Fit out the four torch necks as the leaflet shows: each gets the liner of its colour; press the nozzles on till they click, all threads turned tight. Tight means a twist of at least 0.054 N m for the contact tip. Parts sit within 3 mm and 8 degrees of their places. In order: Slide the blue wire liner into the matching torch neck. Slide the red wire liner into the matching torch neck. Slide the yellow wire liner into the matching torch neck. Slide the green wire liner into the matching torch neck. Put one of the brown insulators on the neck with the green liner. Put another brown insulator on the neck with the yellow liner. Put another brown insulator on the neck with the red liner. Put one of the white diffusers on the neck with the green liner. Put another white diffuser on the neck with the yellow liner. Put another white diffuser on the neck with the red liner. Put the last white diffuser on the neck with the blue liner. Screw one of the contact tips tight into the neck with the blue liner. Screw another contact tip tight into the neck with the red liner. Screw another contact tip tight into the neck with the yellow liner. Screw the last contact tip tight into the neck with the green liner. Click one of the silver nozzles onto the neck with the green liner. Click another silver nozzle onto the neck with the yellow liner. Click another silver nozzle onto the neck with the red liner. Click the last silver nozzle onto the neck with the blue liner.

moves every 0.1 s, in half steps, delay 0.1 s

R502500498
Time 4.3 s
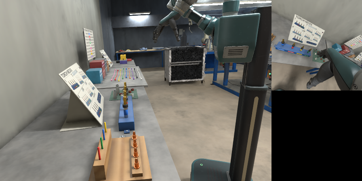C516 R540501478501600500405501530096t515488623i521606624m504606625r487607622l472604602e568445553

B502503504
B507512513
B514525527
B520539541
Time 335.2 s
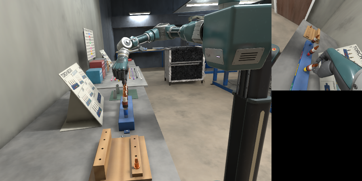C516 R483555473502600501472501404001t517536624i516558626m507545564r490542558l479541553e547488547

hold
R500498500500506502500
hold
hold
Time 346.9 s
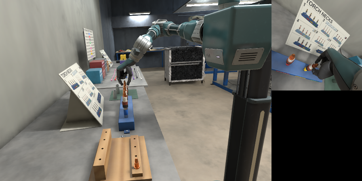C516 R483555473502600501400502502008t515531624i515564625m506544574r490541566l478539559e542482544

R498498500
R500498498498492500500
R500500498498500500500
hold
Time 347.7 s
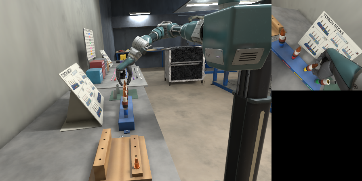C516 R483555473501600500404501471007t515531624i515563625m506544574r490541566l478539559e549485548

R503500496500510500500t500504500i500496500e498512500
R502500498500516500500t500499500i500496500
R502500498500524500500t501502499i501498499
R502500498500542500500t501508497i501493497m500500498r500500498l501501499
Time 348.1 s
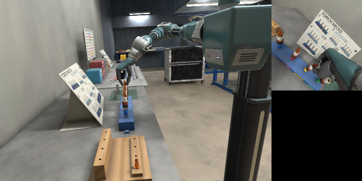C516 R483555473501600500403501478003t514534625i516559626m506544574r490541566l478539559e549486548

R504500497500562498500t502513496i502490496m500500497r500500497l501501497
R503500496502586498500i502489496m500500497r500500497
R503500496502602498500t502512496i502488496m500500497r500500497l501500497
R503500496502612500500m500500497r500500497e405480425
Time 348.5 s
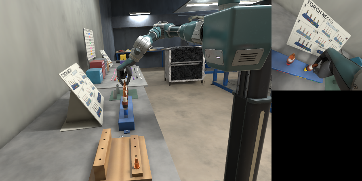C516 R483555473502600499402502518000t514536624i516558625m506544572r490541563l479539557e540485542

R503500496502616500500t503512496m500500497r500500497l500500498e410476417
R501500496502616498500m500500497r500500497l500500498
R500500498502616498500e436494423
R500500498502616498500t504513496m500500497r500501497l500501498e449480429
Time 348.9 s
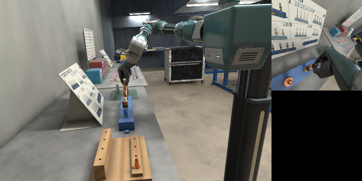C516 R483555473501600499442501582000t513536624i516558625m506544568r490540560l479539554e522481527

R500498498502616498500
R500498498500616498500t505513496i501490496m500500497l500501498
R500500498500616500500t506513496m500500497r500501498l500501499
R498500500500616500500
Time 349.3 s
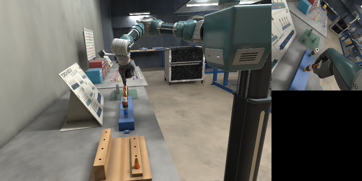C516 R483555473501600500518500598000t513536624i516558625m506544565r490541557l479541552e514481515

R498500500500618500500
R498500500498618500500
R500500500498616500500e511516522
R500500502498616500500
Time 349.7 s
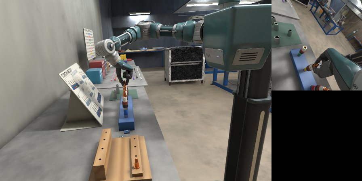C516 R483555472501600501583499556000t513536624i516558625m506544563r490542556l478541551e513486514

R500498502500618500500
R500498502500618500500
R500498502500616502500
R500498502498616502500e557502568
